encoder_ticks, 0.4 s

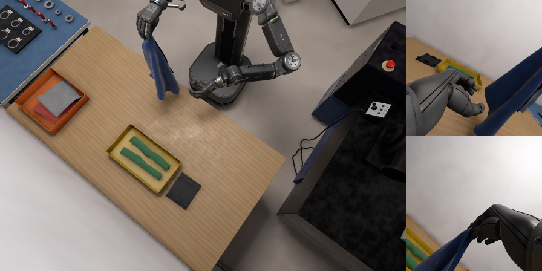R joints 124 19 -86 84 52 -71 67, 619 -2 1305, 64 6 -77, 76 7 64, 0, tips 13 40 104, 19 45 106, 3 39 106, -11 38 102, -23 40 92. L joints 46 60 -46 114 57 -25 96, 574 148 1015, 25 -93 -29, -97 -26 0, 27, tips 13 -20 104, 17 -60 105, 3 -60 105, -11 -59 102, -24 -61 92. Torso joints 651. Base. Camera 1012 503 2095, -24 -16 -96, -55 83 0
3460,2268,1069,3005,2643,1236,2807,0,13,40,104,19,45,106,3,39,106,-11,38,102,-23,40,92,2571,2735,1522,3344,2697,1760,3135,27,13,-20,104,17,-60,105,3,-60,105,-11,-59,102,-24,-61,92,651,0,0,2048

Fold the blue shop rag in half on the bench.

3460,2268,1069,3005,2642,1236,2808,0,19,79,79,15,19,93,5,28,99,-11,38,102,-24,40,92,2408,2585,1676,3515,2268,1519,3448,27,13,-19,104,17,-58,105,3,-58,105,-11,-59,102,-24,-61,92,651,0,0,2048
